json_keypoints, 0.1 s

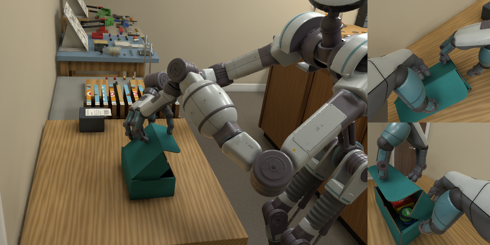R 736 -119 925, 2 47 -88, 78 55 31, 71, tips 22 13 153, 30 106 154, 6 102 155. L 700 -15 985, -20 -2 -98, -98 -4 20, 70, tips 21 -13 153, 30 -103 155, 6 -104 154. Base. Camera 950 1169 1610, -25 -87 -43, -97 24 9
{"right": {"points": [733.5, -174.6, 1030.9, 700.5, -143.7, 910.9, 771.0, -93.6, 938.7], "thumb": [21.9, 13.0, 153.5], "index": [29.7, 106.3, 154.5], "middle": [5.6, 102.3, 154.7]}, "left": {"points": [724.1, -12.9, 1102.5, 655.4, -16.8, 994.3, 743.8, -12.8, 975.7], "thumb": [21.4, -12.6, 152.9], "index": [29.5, -103.5, 154.5], "middle": [5.9, -103.5, 154.2]}, "base": [0.0, 0.0, 0.000]}

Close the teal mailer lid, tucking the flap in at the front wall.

{"right": {"points": [734.6, -175.4, 1031.9, 692.2, -153.2, 908.9, 776.0, -89.9, 940.3], "thumb": [21.4, 3.7, 153.5], "index": [29.2, 118.5, 153.5], "middle": [5.6, 112.7, 154.7]}, "left": {"points": [707.7, -14.2, 1094.0, 645.3, -17.2, 982.0, 734.7, -13.4, 968.7], "thumb": [21.4, -12.5, 152.9], "index": [29.5, -103.0, 154.5], "middle": [5.9, -102.8, 154.2]}, "base": [0.0, -0.1, 0.000]}
